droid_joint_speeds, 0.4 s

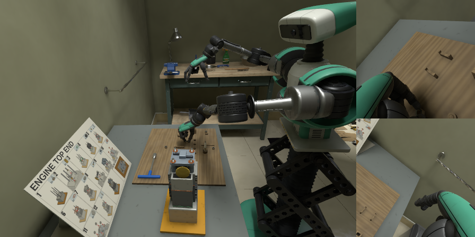R joints 92 68 -67 113 76 -78 35, 508 -245 321, 0 1 -100, 98 17 1, 96, tips 15 -13 123, 23 104 125, 6 106 125, -10 40 66, -22 39 59. L joints 91 11 -114 84 48 -55 84, 537 -56 33, -1 1 -100, -98 18 1, 1, tips 15 -36 124, 16 -59 125, 7 -44 65, -10 -41 58, -22 -41 53. Torso joints 279. Base. Camera 355 891 646, 21 -87 -44, -98 -21 -4

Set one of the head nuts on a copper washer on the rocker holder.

[0.00, 0.00, 0.00, 0.00, 0.00, 0.00, 0.00, 0.00, 0.000, 0.000, 0.000, 0.000, 0.000, 0.000, 0.000, 0.000, 0.000, 0.000, 0.000, 0.000, 0.000, 0.000, 0.000, 0.16, 0.05, 0.05, 0.12, 0.15, -0.08, -0.06, 1.00, 0.000, 0.000, 0.000, 0.000, 0.000, 0.000, 0.000, 0.000, 0.000, 0.000, 0.000, 0.000, 0.000, 0.000, 0.000, 0.001, 0.000, 0.000, 0.000]
